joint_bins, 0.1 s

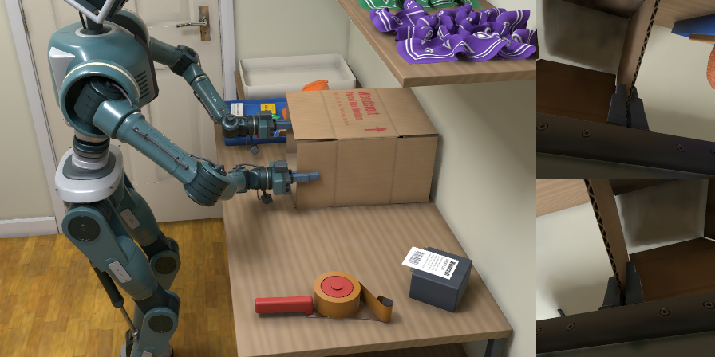R joints 57 29 -105 91 -40 -75 119, 578 -116 917, 100 1 0, -1 100 0, 3. L joints 47 45 -92 96 -50 -63 120, 571 210 915, 100 -1 -2, 1 100 0, 3. Torso joints 448. Base. Camera 303 -1585 1828, 8 85 -53, 99 -11 -1

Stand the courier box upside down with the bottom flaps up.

128 128 128 128 128 128 128 0 140 127 112 128 133 122 134 0 128 128 128 128
